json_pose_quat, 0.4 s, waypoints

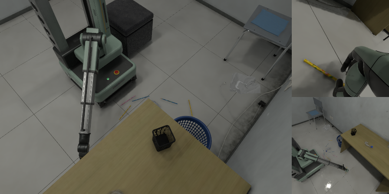R 599 -630 29, 0 1 -100, 61 -79 0, 10, tips 17 29 107, 17 65 108, 6 43 74, -10 40 66. Camera 1054 -527 1624, -32 37 -87, 72 69 3
{"arm": {"position": [0.599, -0.630, 0.029], "rotation": [0.003, -0.946, -0.323, -0.002], "gripper": 0.010, "thumb": [0.017, 0.029, 0.107], "index": [0.017, 0.065, 0.108], "middle": [0.006, 0.043, 0.074], "ring": [-0.010, 0.040, 0.066]}}

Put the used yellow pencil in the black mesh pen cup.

{"arm": {"position": [0.593, -0.634, -0.005], "rotation": [-0.001, -0.946, -0.323, -0.002], "thumb": [0.018, 0.029, 0.106]}}
